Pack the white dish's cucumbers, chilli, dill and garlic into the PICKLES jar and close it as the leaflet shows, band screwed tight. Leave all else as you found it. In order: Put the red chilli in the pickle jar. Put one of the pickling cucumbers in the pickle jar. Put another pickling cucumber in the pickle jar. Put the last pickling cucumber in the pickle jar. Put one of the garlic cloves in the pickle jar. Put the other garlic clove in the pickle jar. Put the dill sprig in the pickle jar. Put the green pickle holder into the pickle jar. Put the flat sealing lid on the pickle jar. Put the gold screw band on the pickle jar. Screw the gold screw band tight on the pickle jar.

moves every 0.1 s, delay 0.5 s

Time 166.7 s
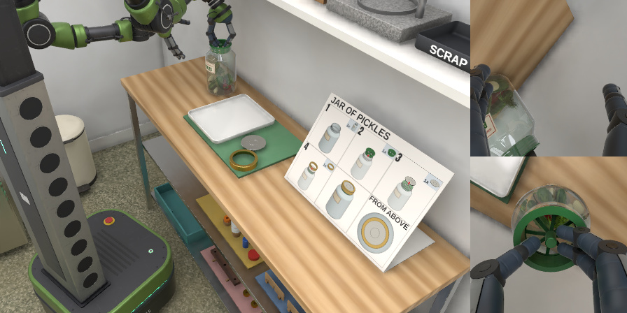C539 R475680644500600500406500535020t500480646i512518647m488518647e427623569 L435688670556569546516436576126t500575646i512426647m488426647e328642588

R520508427497496492500t500477498
R521516426498497496500
R521524427499497500500
R521530430500497503500
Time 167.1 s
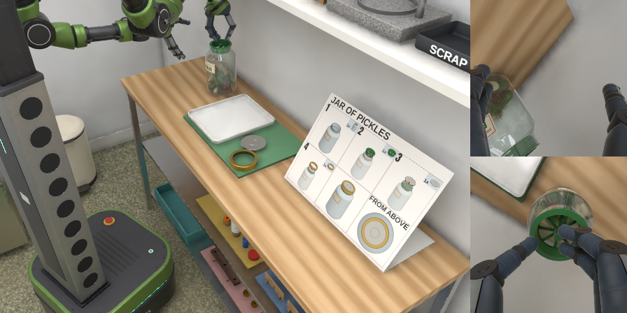C539 R475672641509600498406509533023t500479646i512519647m488519647e424626565 L436688670556569546516437576126t500575646i512426647m488426647e328642587

R520535432500497505500
R520539435501497506500
R520541436501497507500
R519542437502497508500
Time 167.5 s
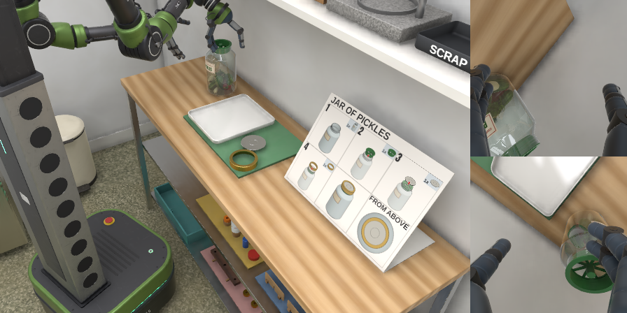C539 R482672618523597495407524528092t500445646i512554647m488554647e420636547 L435688670556569546516436575126t500575646i512426647m488426647e328642588

R519541436502497507500
R519540436502497507500
R518539435501497506500
R518539434501497505500
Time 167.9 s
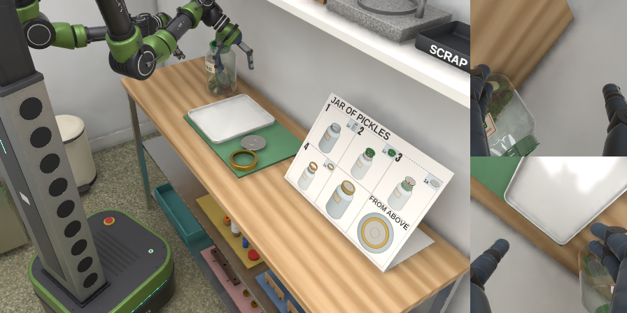C539 R489683596519598495405519525094t500444645i512555647m488555647e417641530 L436688670556569546516436575126t500575646i512426647m488426647e328642588

R516538437501497504500
R515538441501497504500
R512535453501497504500
R508531467501497504500
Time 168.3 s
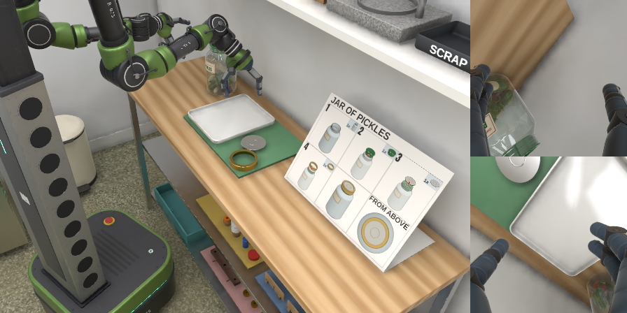C539 R496696577510599498403510522094t500444645i512556647m488555647e412643520 L436688670556569546516436575126t500575646i512426647m488426647e328642588

R505523481501498503500
hold
hold
hold
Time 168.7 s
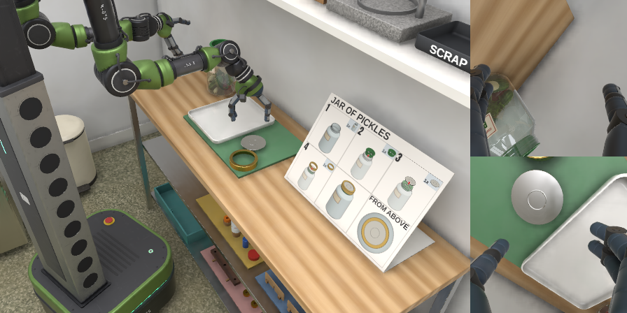C539 R502708557504600499402504519094t500444645i512556647m488555647e409643516 L436688670556569546516436575126t500575646i512426647m488426647e329642588

hold
hold
hold
hold
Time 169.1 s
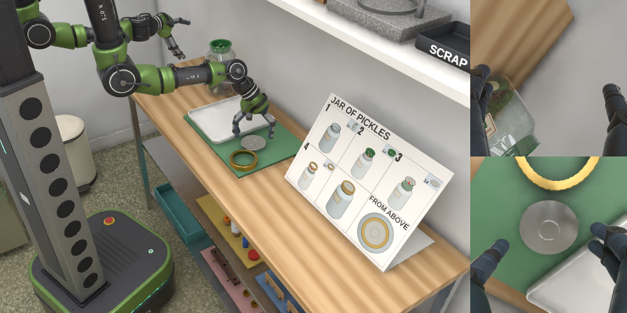C539 R504717549500600500401500516094t500444645i512556647m488555647e410643516 L436688670556569546516436575126t500575646i512426647m488426647e329642588

R498499501
hold
hold
hold
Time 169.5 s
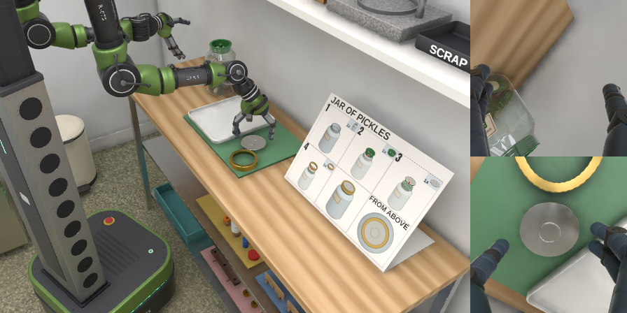C539 R504717548500600500401500516094t500444645i512556647m488555647e410643516 L436688670556569546516436575126t500575646i512426647m488426647e329642588

hold
hold
hold
R500510499
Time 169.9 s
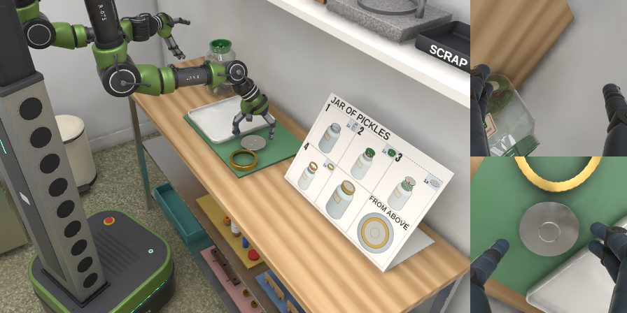C539 R504717549500600500401500516094t500444645i512556647m488555647e410643516 L436688670556569546516436575126t500575646i512426647m488426647e329642588

R500519499
R500523499
R500520499
R500513499
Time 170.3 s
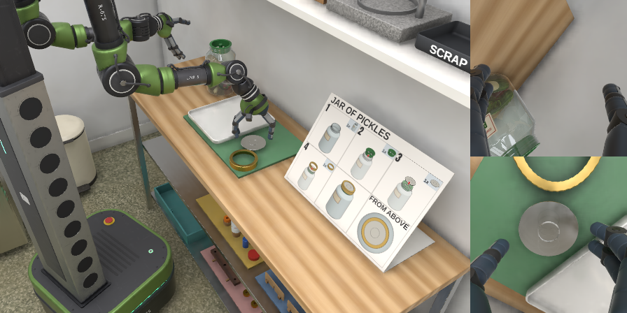C539 R504717549500600500401500516094t500444645i512556647m488555647e410643516 L436688670556569546516436575126t500575646i512426647m488426647e329642588

hold
hold
Rt500504500i500495500m500495500
R498501500t500505500i500489500
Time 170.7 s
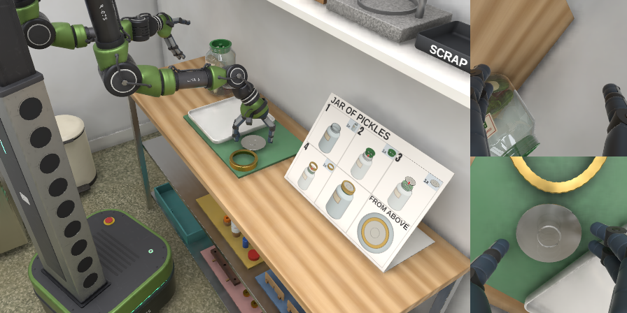C539 R504722549500600500401500516094t500444645i512556647m488555647e411643516 L436688670556569546516436575126t500575646i512426647m488426647e329642588

Rt500505500i500494500m500494500
Rt500505500i500494500m500494500
Rt500506500i500494500m500494500
Rm500494500
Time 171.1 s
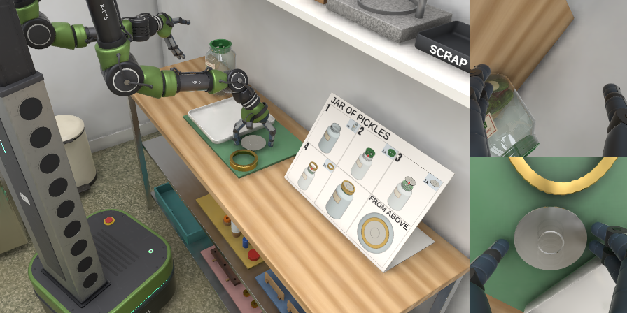C539 R504725549500600500401500516095t500444645i512556646m488556646e412643517 L436688670556569546516436575126t500575646i512426647m488426647e329642588

Rt500502501i500498501m500498501
Rt500506501i500495501m500494501
Rt500508500i500493501m500492501
hold
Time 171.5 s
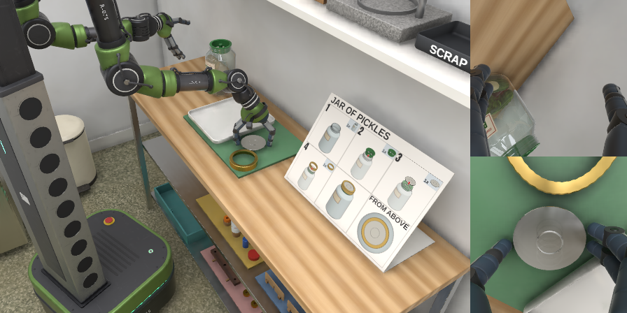C539 R504725549500600500401500516088t500447645i512552646m488553646e412643517 L436688670556569546516436575126t500575646i512426647m488426647e329642588

Ri500493500
Rt500506500i500492500m500492500
hold
hold
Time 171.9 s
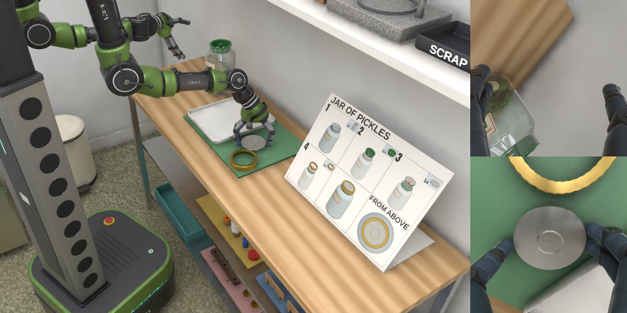C539 R504725549500600500401500516083t500450646i512550646m488550646e412643517 L436688670556569546516436575126t500575646i512426647m488426647e329642588

R499500499
R499491499
R499480501500500499500
R498465513501499497500
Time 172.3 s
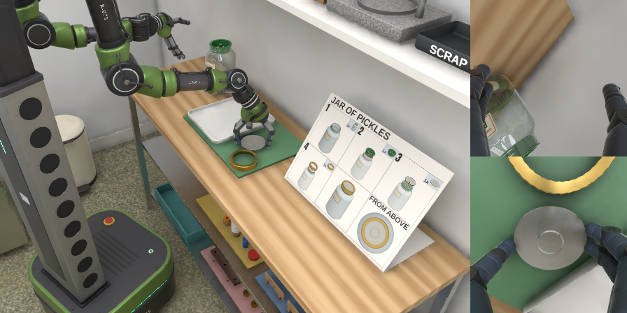C539 R504725549499600500401499516079t500453645i512549646m488549647e412643517 L436688670556569546516436575126t500575646i512426647m488426647e329642588

R495456528502498495500
R489453543502497494500
R483456554502497494500
R477460559502497495500
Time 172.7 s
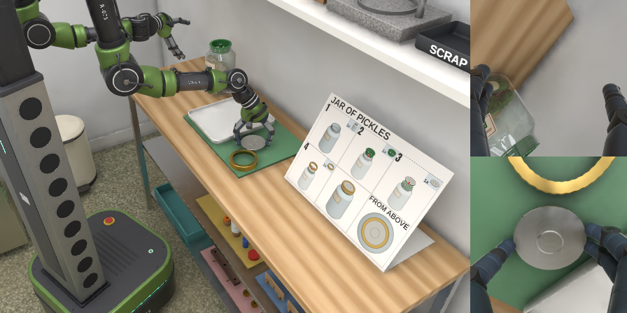C539 R504724549500600500401500516079t500452645i512548646m488549646e412643517 L436688670556569546516436575126t500575646i512426647m488426647e329642588

R472462561503497495500
R467463560503497496500
R464464558503497497500
R461464557503498497500
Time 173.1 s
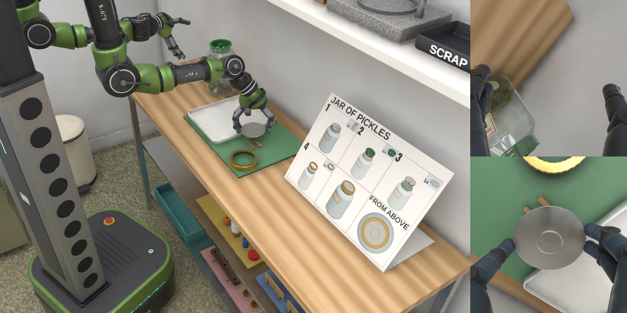C539 R503713555504600502401504515079t500452645i512548647m488548647e409643516 L436688670556569546516436575126t500575646i512426647m488426647e329642588

R460465557502498497500
R459465556502498497500
R459465556502497497500
R459465557503497497500
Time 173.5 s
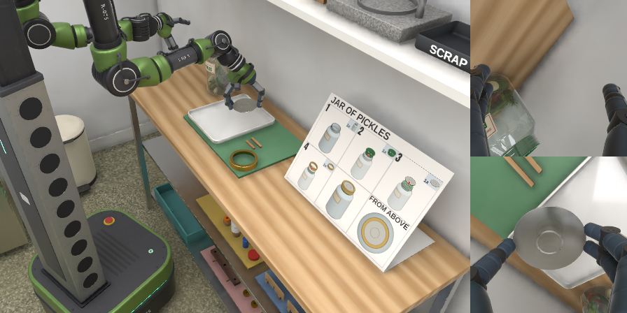C539 R497702572509600504401509512079t500452645i512548647m488548647e408643516 L436688670556569546516436575126t500575646i512426647m488426647e329642588

R461466557503497497500
R466467560503497497500
R472469563503497497500
R485474567
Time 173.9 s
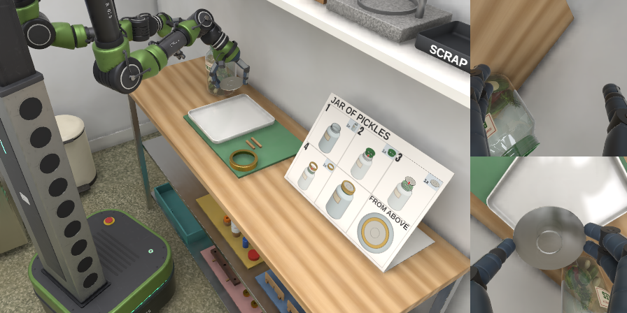C539 R483690592513599506401513509079t500452645i512548647m488548647e410643519 L436688670556569546516436575126t500575646i512426647m488426647e329642588

R498480569501499500500
R512491565498501505500
R520500557495503510500
R520506544492504514500
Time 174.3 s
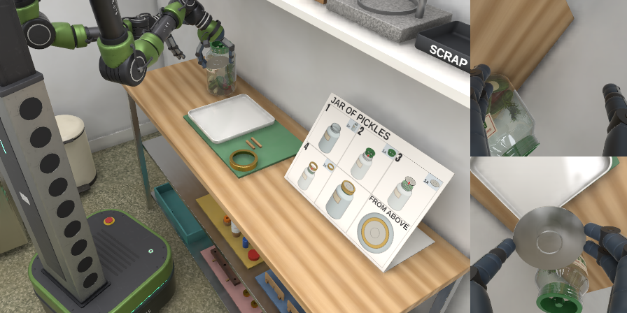C539 R471679610517598510402516507079t500452645i512548647m488548647e412642527 L436688670556569546516436575126t500575646i512426647m488426647e329642588

R515507531491504516500
R508505517493503513500
hold
hold
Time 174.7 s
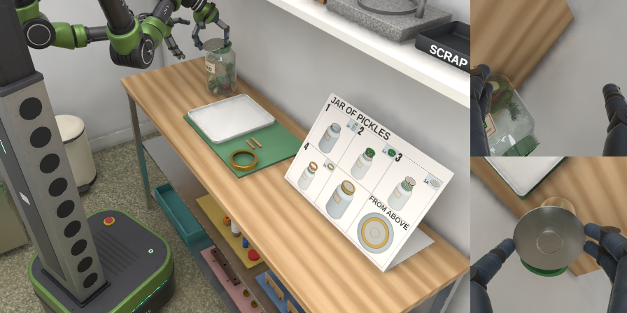C539 R469673631518598511402517506079t500452645i512548647m488548647e416637545 L435688670556569546516436575126t500575646i512426647m488426647e329642588

hold
hold
hold
R500499500
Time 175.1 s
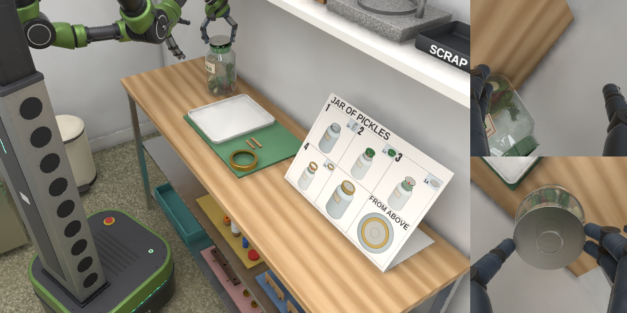C539 R474675643503600501400503509079t500452645i512548647m488548647e425627563 L436688670556569546516437576126t500575646i512426647m488426647e328642588

hold
hold
R500502499
R501506499
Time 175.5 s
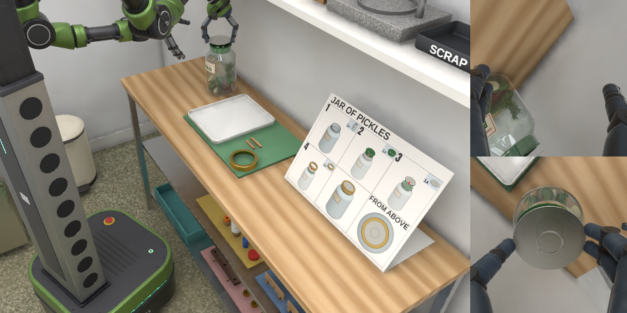C539 R474675644500600500400500509079t500452645i512548647m488548646e426626565 L435688670556569546516436575126t500575646i512426647m488426647e328642587

R502509499
R501509499
R501506499
R500503499
